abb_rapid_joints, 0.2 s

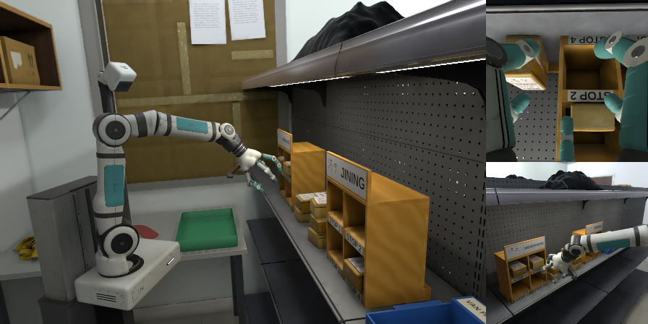R joints -52 -2 106 -28 43 8, 479 399 140, 60 24 -76, 34 79 52, 99, tips 0 -58 146, 55 -18 146, 34 46 147, -34 47 147, -54 -18 147. Torso joints 621. Base. Camera 786 -820 479, -31 93 -21, 95 31 -6
MoveAbsJ [-51.6,-1.7,105.6,-28.2,43.2,7.9], vmax, fine, tool0;
g_MoveTo 99.2;
Set_thumb [0.0,-57.6,146.5];
Set_index [54.6,-17.9,146.3];
Set_middle [34.0,46.3,147.1];
Set_ring [-33.9,46.7,146.6];
Set_little [-54.4,-18.1,146.9];
Set_torso [621.1];
Set_base [0.0,0.0,0.0];

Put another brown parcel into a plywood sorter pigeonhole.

MoveAbsJ [-43.9,0.1,102.4,-18.7,46.0,-6.1], vmax, fine, tool0;
g_MoveTo 99.4;
Set_thumb [0.0,-58.2,146.5];
Set_index [55.0,-18.1,146.3];
Set_middle [34.2,46.6,147.1];
Set_ring [-34.1,46.6,146.6];
Set_little [-54.7,-18.3,146.9];
Set_base [0.1,0.1,0.0];
